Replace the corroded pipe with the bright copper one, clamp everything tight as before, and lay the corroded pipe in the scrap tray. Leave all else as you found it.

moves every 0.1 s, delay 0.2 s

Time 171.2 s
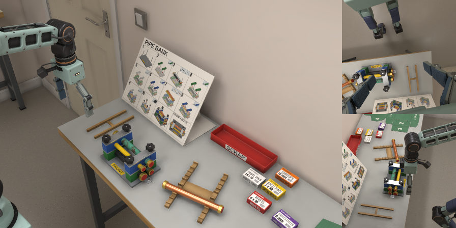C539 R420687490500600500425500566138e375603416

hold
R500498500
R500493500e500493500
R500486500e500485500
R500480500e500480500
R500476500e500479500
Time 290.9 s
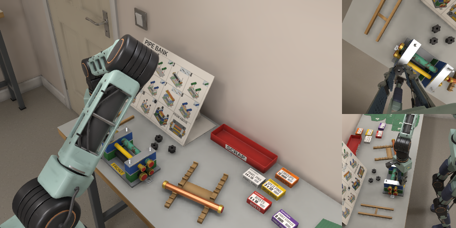C539 R444713483500600500600500502029e481600416

hold
R500500500500502500510
R500500500500508500508
R500500500500527500500
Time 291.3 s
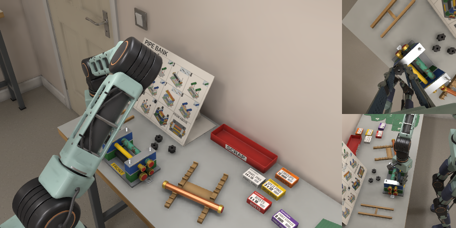C539 R444713483500600500598500522029e482601416

R500500500500545500500
R499500500500553500500
R500500500500556500500
R500500500499556500500
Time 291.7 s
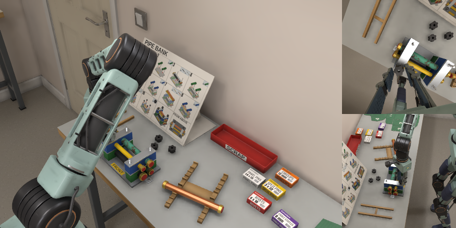C539 R444713483500600500599500484037e479598416

R500500500499556500500
R500500500500556500500
R500499500500555499500
R500500500499556499500
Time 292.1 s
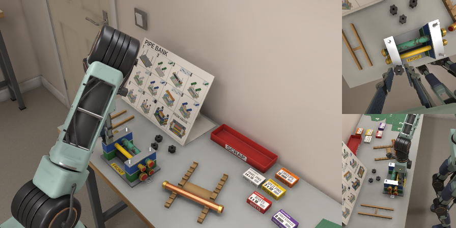C539 R444713483500600500561500421037e470593416

R499500500500556500500e485494500
R500500500500555500500
R500500499500556500500
R500500500499555499500
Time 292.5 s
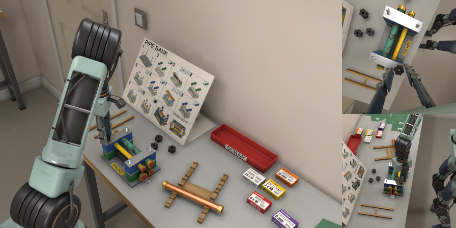C539 R444713483500600500471500404037e462589416

R500500500499555499500
R500500501500556500500
R500500500500555500500
R500500499500555500500
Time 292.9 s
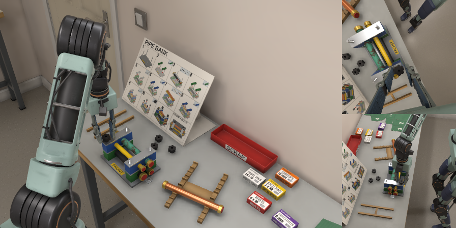C539 R444713483500600500409500459037e454587417

R500500500500556499500
R500500500499555499500
R500500501500556500500
R500500500500555500500
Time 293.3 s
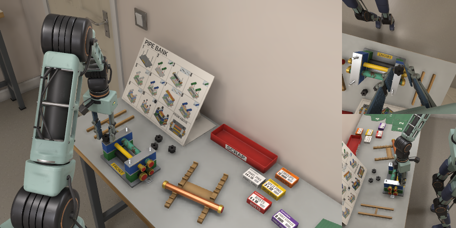C539 R444713483500600500409500541037e447586417

R500499500500556500500
R500499500500556499500
R500500500499555499500
R500501500499556500500
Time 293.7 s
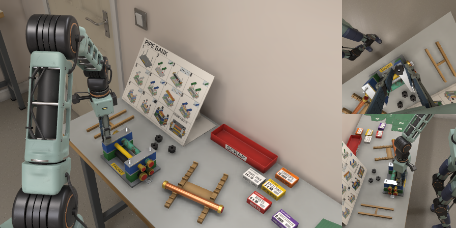C539 R444713483500600500471500596037e440585417

R500500500500556500500
R500500500500556499500
R500500500500552499500
R500500500500532499500
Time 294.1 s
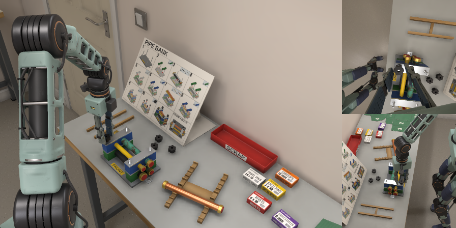C539 R444713483499600500552500585037e433586418

hold
R500500500500501500500
hold
R500500500500499500462
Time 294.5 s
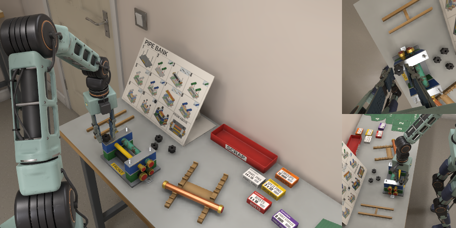C539 R444712483500600500587500550037e428586418

R500500499500498500500
R500500500500493500500
R500500500500474500500
R500500500500454500500
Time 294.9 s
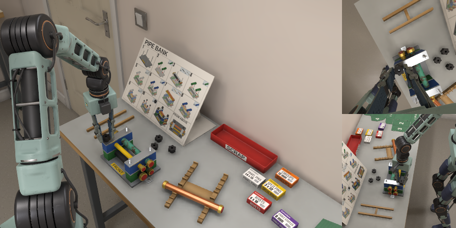C539 R444713483500600500585500552030e428586418

R500500500500445501500
R500500500500444501500
R500500500500444501500
R500500500500445501500
